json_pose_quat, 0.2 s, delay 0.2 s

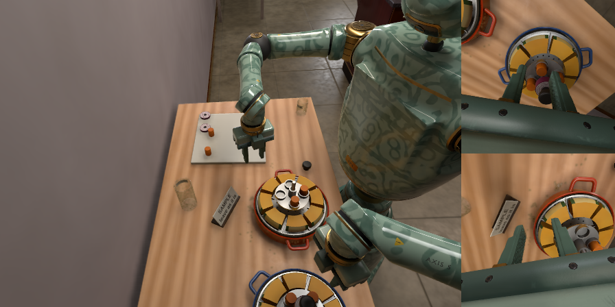R 451 -90 202, -1 1 -100, -100 -1 1, 40. L 420 301 227, 0 0 -100, -3 100 0, 36. Base. Camera 648 454 867, -15 -65 -75, -95 30 -7
{"right": {"position": [0.451, -0.090, 0.202], "rotation": [0.002, -0.709, 0.705, 0.005], "gripper": 0.040}, "left": {"position": [0.420, 0.301, 0.227], "rotation": [0.000, 0.014, -1.000, 0.002], "gripper": 0.036}, "base": [0.000, 0.000, 0.000]}

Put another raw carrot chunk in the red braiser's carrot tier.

{"right": {"position": [0.494, -0.174, 0.166], "rotation": [0.000, -0.705, 0.709, 0.000]}, "left": {"position": [0.421, 0.301, 0.226]}}
